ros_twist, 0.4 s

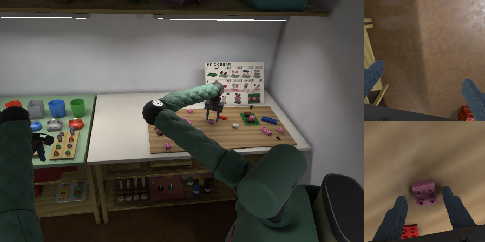R 293 -932 46, 0 0 -100, 100 -3 0, 49. L 865 -51 326, 0 0 -100, 0 100 0, 110. Base. Camera 268 564 1071, 12 -81 -58, -98 -18 6

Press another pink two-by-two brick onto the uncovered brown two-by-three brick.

right_twist: {linear: {x: 0.002, y: -0.001, z: -0.039}, angular: {x: -0.01, y: 0.00, z: -0.01}}
right_gripper: {position: 0.049}
left_twist: {linear: {x: 0.000, y: 0.000, z: 0.000}, angular: {x: 0.00, y: 0.00, z: 0.00}}
left_gripper: {position: 0.110}
cmd_vel: {linear: {x: 0.000, y: 0.000}, angular: {z: 0.000}}
